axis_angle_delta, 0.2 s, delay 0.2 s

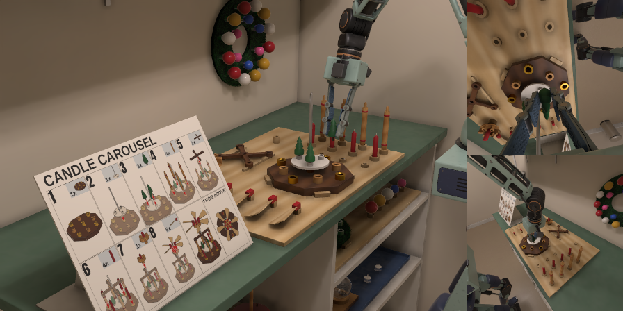R 430 -28 144, -1 35 -94, -100 -1 1, 24. Base. Camera -272 1395 649, 55 -76 -35, -81 -59 0

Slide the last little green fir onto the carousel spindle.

position: 1.4 3.4 -2.2; rotation: 0.01 0.01 -1.00 12.6; gripper: 0.0
base: 0.0 0.0 0.0
